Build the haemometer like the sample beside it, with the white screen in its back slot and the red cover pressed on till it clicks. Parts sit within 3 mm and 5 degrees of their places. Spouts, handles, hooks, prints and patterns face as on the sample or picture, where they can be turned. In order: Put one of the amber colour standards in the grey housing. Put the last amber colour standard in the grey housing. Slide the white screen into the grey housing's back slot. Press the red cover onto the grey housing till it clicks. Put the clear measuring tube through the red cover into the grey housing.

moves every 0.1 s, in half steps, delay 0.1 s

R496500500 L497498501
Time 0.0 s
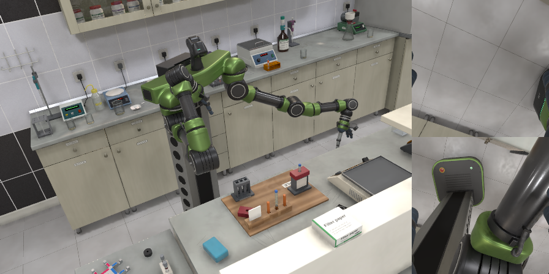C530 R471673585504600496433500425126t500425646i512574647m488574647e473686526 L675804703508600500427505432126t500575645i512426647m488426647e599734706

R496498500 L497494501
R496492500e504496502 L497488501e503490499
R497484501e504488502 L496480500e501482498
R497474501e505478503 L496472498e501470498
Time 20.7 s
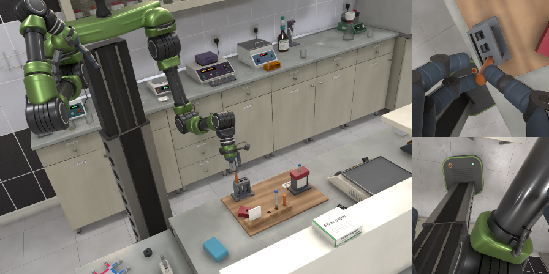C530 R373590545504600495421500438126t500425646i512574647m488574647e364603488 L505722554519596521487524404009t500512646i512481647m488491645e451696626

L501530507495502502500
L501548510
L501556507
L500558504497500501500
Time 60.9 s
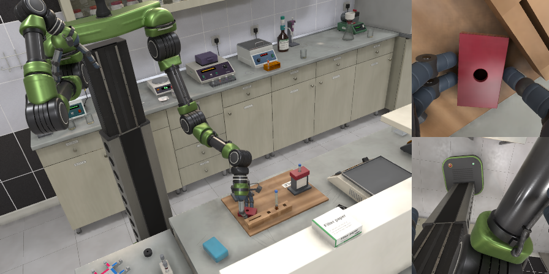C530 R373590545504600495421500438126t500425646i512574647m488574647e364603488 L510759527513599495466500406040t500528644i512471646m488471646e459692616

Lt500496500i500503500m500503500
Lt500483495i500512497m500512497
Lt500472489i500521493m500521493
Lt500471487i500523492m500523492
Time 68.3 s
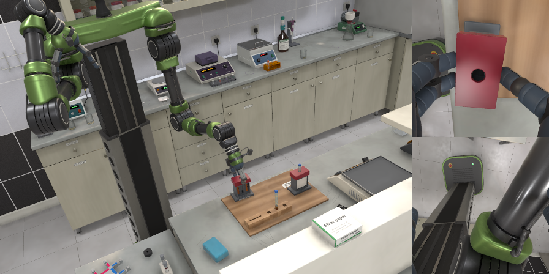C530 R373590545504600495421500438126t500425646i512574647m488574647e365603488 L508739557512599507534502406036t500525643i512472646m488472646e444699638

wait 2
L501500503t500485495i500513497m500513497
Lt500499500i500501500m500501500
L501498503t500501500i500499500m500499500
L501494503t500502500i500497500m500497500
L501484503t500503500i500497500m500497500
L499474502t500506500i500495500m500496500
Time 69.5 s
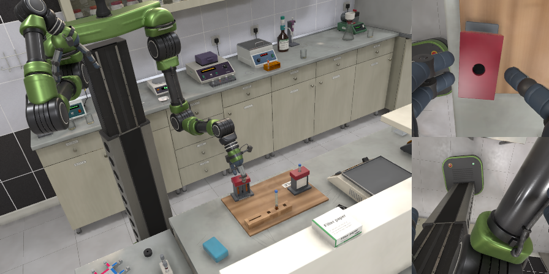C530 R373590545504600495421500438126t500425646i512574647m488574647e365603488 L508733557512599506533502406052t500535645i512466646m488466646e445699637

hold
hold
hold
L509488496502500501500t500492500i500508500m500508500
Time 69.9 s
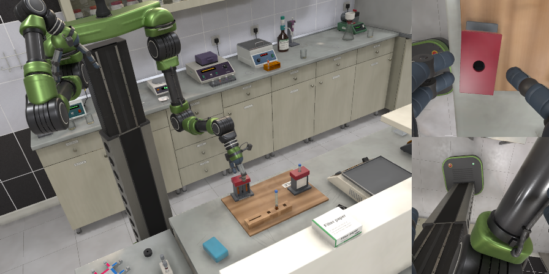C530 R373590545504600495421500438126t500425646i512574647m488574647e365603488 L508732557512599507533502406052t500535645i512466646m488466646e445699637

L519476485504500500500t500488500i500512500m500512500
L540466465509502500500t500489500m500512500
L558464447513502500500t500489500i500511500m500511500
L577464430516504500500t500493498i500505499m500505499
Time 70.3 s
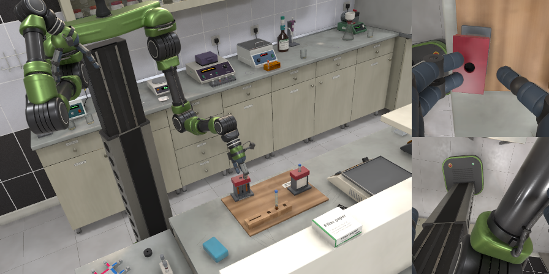C530 R372590545504600495421500438126t500425646i512574647m488574647e365603488 L513728552512599511533506406028t500523645i512477646m488478646e451697629

L586466421519504499500t500498500i500502500m500502500
L588472418522504498500t500496499i500503499m500504499
L588476418522504498500t500486495i500511496m500512496
L587484420521504500500t500499500i500501500m500501500
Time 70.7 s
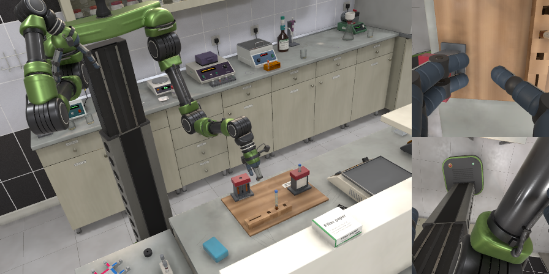C530 R373590545504600495421500438126t500425646i512574647m488574647e364603487 L527724538513597522531518407015t500516643i512483645m488484645e465688610

L582492424519504499500t500492497i500507498m500507498
L571502436514504499500t500507504i500496503m500495503
L557510449510504499500i500497502m500496502
L541514466507502499500
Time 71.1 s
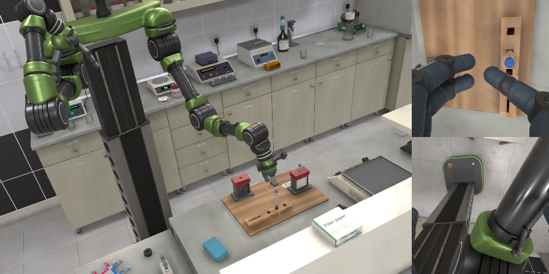C530 R373590545504600495421500438126t500425646i512574647m488574647e364603487 L540724527513594532529527408014t500516645i512484646m488484646e476675595

L526512478t500503501
L512508491
hold
L501500503
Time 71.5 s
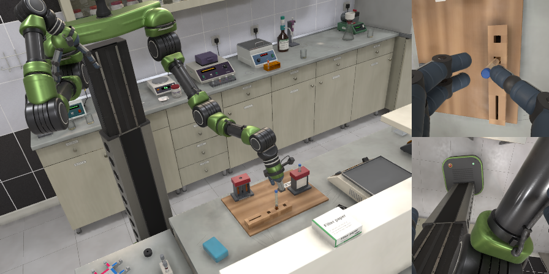C530 R373590545504600495421500438126t500425646i512574647m488574647e364603487 L543725523514593534529529409019t500519646i512483646m488482647e479670591

hold
hold
L499510502
L497518501
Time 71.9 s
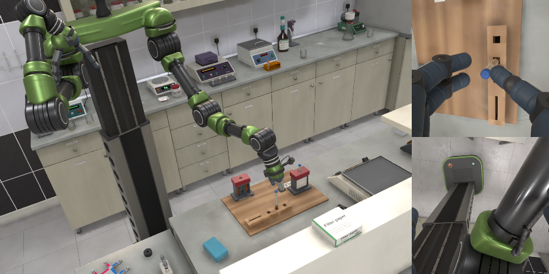C530 R373590545504600495421500438126t500425646i512574647m488574647e364603487 L543726524514593533529528409019t500519646i512483646m488482647e479670591

L497526501
L499526502
L499522502
L499514502
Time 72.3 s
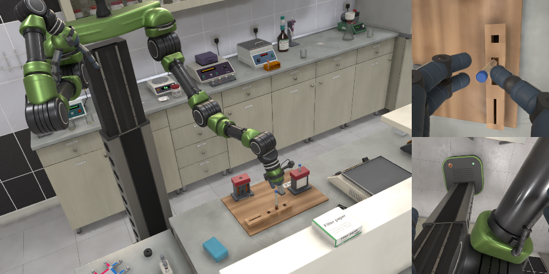C530 R373590545504600495421500438126t500425646i512574647m488574647e364603487 L543730523514593533529528409019t500519646i512483646m488482647e479670591

L498508504
hold
hold
hold
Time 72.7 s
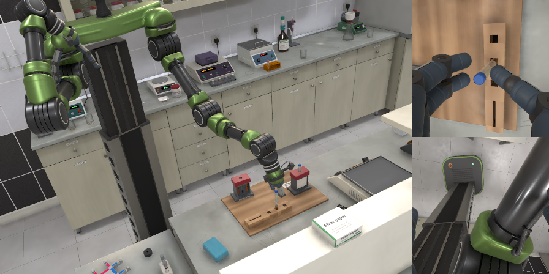C530 R373590545504600495421500438126t500425646i512574647m488574647e364603487 L543731523514593533529528409019t500519646i512483646m488482647e479670591

L501498503t500494500m500504501
Lm500507498
Lm500508498
Lm500508497
Lt500499500m500507498
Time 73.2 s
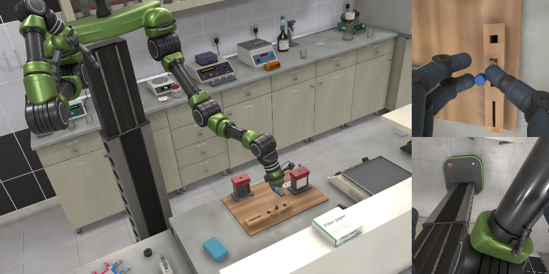C530 R373590545504600495421500438126t500425646i512574647m488574647e364603487 L543731523514593533529528409011t500514646i512483646m488489645e479669591

Lt500498499m500507498
Lt500497499m500507498
Lt500495498
Lt500494498m500506498
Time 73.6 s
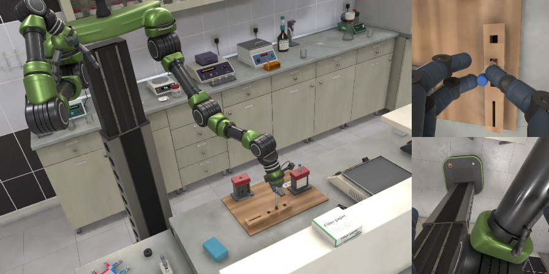C530 R373590545504600495421500438126t500425646i512574647m488574647e364603487 L543731523514593533529528409010t500514646i512483646m488492645e479669591

Lt500493497
Lt500492497
hold
hold
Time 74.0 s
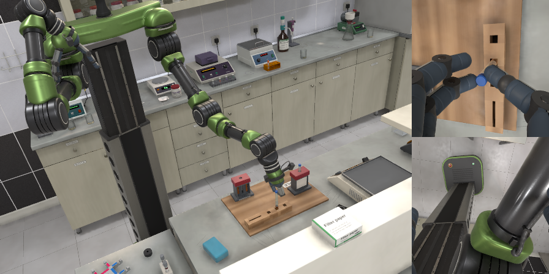C530 R373590545504600495421500438126t500425646i512574647m488574647e364603487 L543731523514593533529528409008t500512645i512483646m488491645e479669591

L498490504
L498480504
L498462504
L497444505
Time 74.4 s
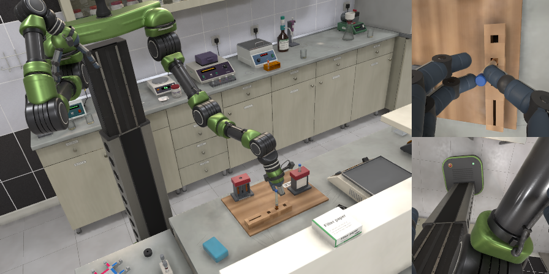C530 R373590545504600495421500438126t500425646i512574647m488574647e364603487 L543729523514593533529528409008t500512645i512483646m488491646e479670591

L488428514
L477418526
L455416546
L438420564
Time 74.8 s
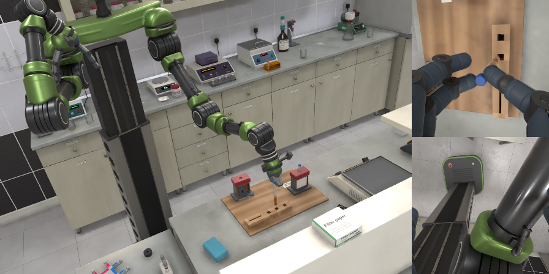C530 R373590545504600496421500438126t500425646i512574647m488574647e364603487 L540717526514593533529528408008t500512645i512482646m488490646e476673594

L420428580
L411438588503500499500
L407452593
L409462592
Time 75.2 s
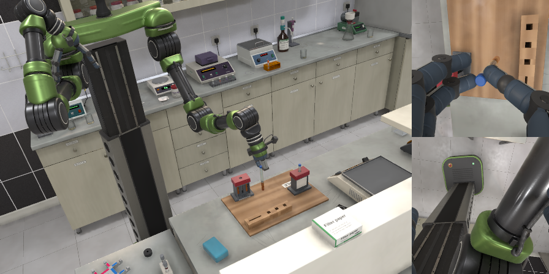C530 R373590545504600495421500438126t500425646i512574647m488574647e364603487 L526706540515593533529527408008t500512645i512482646m488490646e468683603

L415474586502500501500
L424484577
L438492564
L453498549
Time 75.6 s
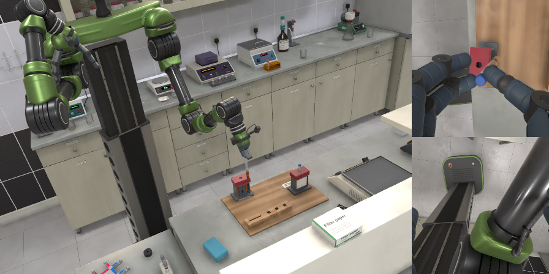C530 R373590545504600496421500438126t500425646i512574647m488574647e364603488 L514702553515593533528528408008t500512645i512482646m488490646e460690613

L468500533
L480502521
L489500512
hold
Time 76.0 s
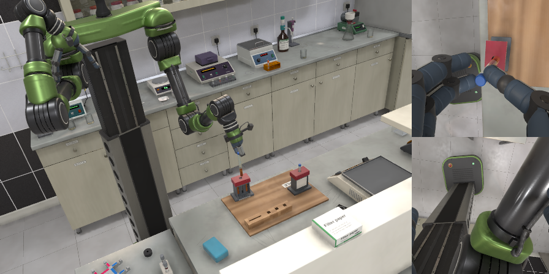C530 R373590545504600495421500438126t500425646i512574647m488574647e365603488 L509703557515593533528528408008t500512645i512482646m488490646e457692616

hold
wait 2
L497502505
L496506507
L494506506
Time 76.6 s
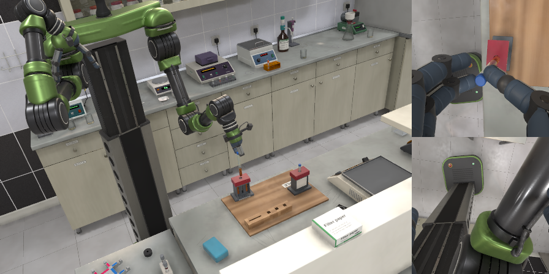C530 R373590545504600495421500438126t500425646i512574647m488574647e364603488 L509703557514593533529528408008t500512645i512482646m488490646e457693617

L497506505
L498508504
L501510503
L501512503
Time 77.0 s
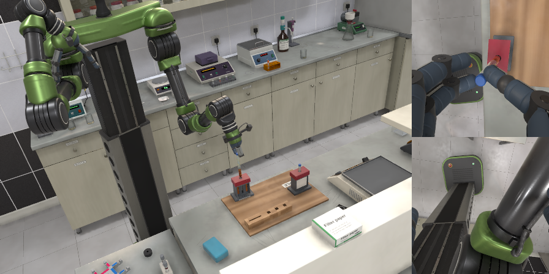C530 R373590545504600495421500438126t500425646i512574647m488574647e364603488 L509704558514593533529528408008t500512645i512482646m488490646e456693618

L501512503
L499512502
L499512502
hold
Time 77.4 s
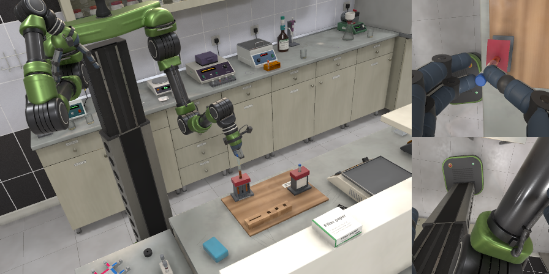C530 R373590545504600495421500438126t500425646i512574647m488574647e364603488 L509707558514593533529528408008t500512645i512482646m488490646e456693618

hold
hold
hold
L502514505499500502500
L503528506498500504500
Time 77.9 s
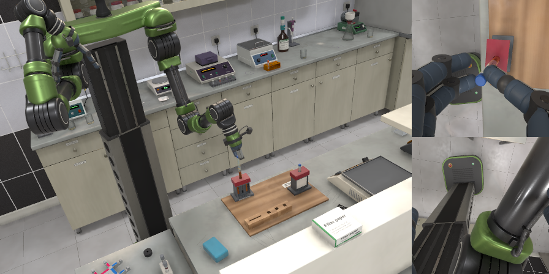C530 R373590545504600495421500438126t500425646i512574647m488574647e364603488 L509708557514593533528528408008t500512645i512482646m488490646e455694619

L503544506
L504552505498500504500
L503560504
L501562503
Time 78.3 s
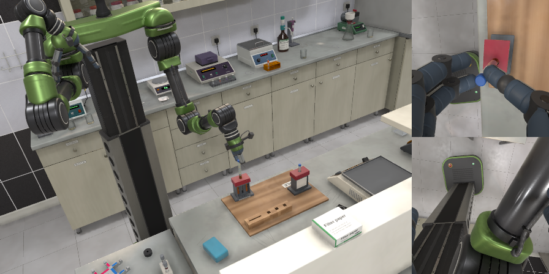C530 R373590545504600495421500438126t500425646i512574647m488574647e364603488 L509716558512594533528528408008t500512645i512482646m488490646e454695622

L498558504
L499550502
L499540502
L499532502
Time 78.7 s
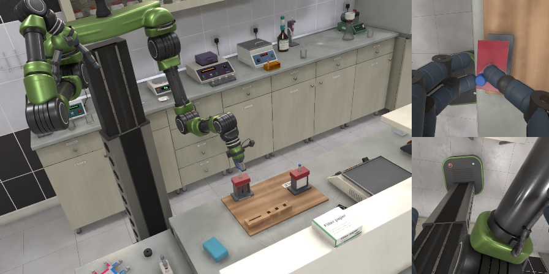C530 R373590545504600495421500438126t500425646i512574647m488574647e364603488 L509725558512594533528528408008t500512645i512482646m488490646e452696624

L501524503
L501518503
hold
hold
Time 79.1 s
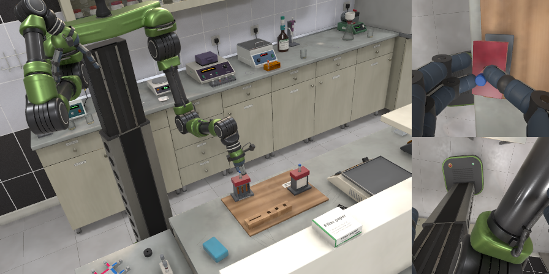C530 R373590545504600495421500438126t500425646i512574647m488574647e364603488 L510729558512594533528528408008t500512645i512482646m488490646e452696625

L498500504
L498500504
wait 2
Lt500501500m500504499
Lt500501500m500501500
L501498503t500501500i500498500m500498500
Lt500502500i500497500m500497500
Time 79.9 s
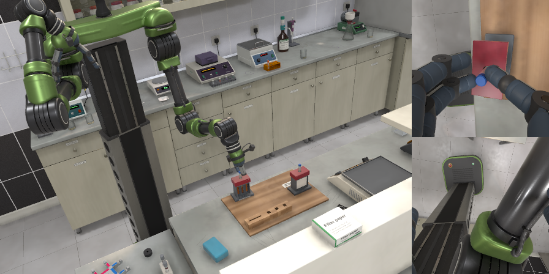C530 R373590545504600495421500438126t500425646i512574647m488574647e365603488 L509729558512594533528528408010t500514645i512482646m488490646e452696625

Lt500503500i500495500m500496500
Lt500510500i500492500m500490500
Lt500517500i500485500m500482501
Lt500517500i500486500m500482501
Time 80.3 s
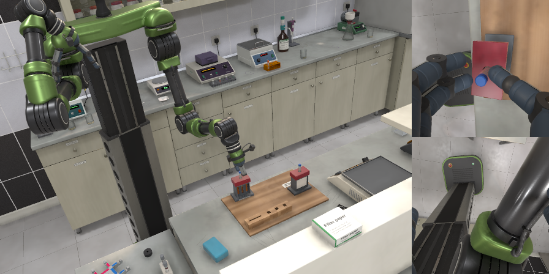C530 R373590545504600495421500438126t500425646i512574647m488574647e365603488 L510729558512594533528528408028t500523646i512474647m488480646e452696625

Li500492500
Li500499500
Li500501500m500497500
hold
L499498502
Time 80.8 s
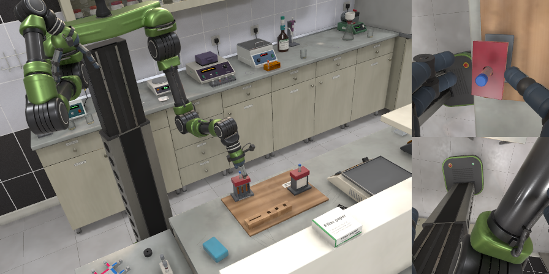C530 R373590545504600495421500438126t500425646i512574647m488574647e364603488 L509728558512594533528528408050t500534646i512467647m488467647e452696625

L499496502
L499490502
L499478502
L498462504496500498500
L497448505492500493500
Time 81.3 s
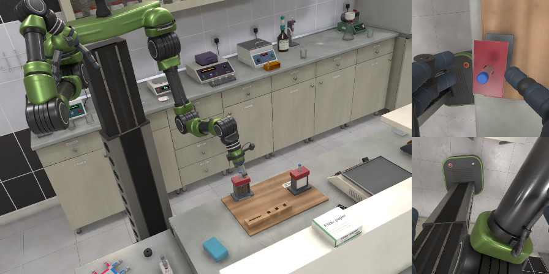C530 R373590545504600495421500438126t500425646i512574647m488574647e364603488 L509726558513594532528528408050t500534646i512467647m488467647e452696625

L491440513484500487500
L483438523477500479500
L475446534472500476500
L468458542470498475500
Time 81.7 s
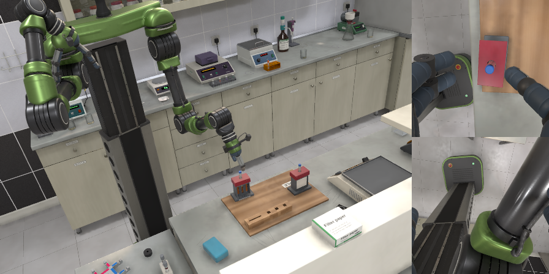C530 R373590545504600496421500438126t500425646i512574647m488574647e364603488 L507716560522595521530514406050t500534646i512467647m488467647e448698631

L465472544474498477500
L465484543476500480500
L471492537483500486500
L478496529488500489500
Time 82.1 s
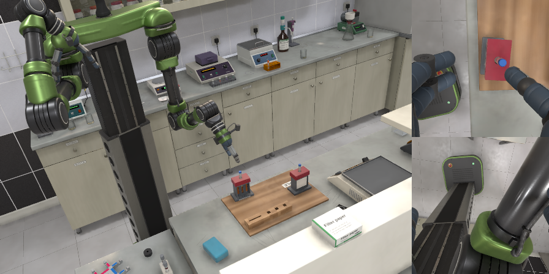C530 R372590545504600495421500438126t500425646i512574647m488574647e365603488 L502712567533594508531497405050t500534646i512467647m488467647e439699645

L485498519492500493500
hold
hold
hold
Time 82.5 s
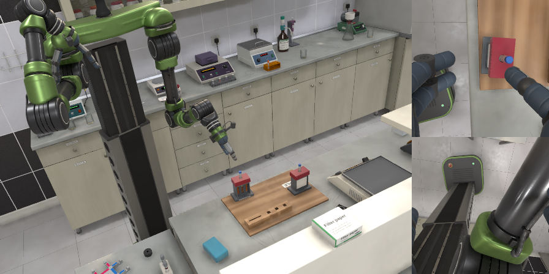C530 R373590545504600496421500438126t500425646i512574647m488574647e365603488 L500712569535593505531493405050t500534646i512467647m488467647e436699650

hold
hold
hold
hold
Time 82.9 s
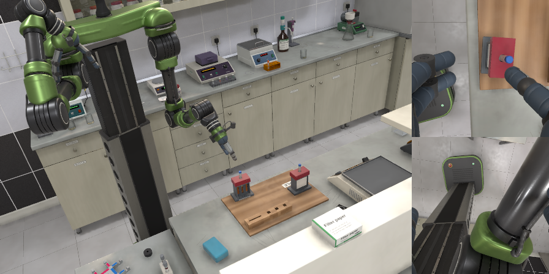C530 R373590545504600495421500438126t500425646i512574647m488574647e365603488 L500712569535593505531493405050t500534646i512467647m488467647e436699650

hold
hold
hold
hold
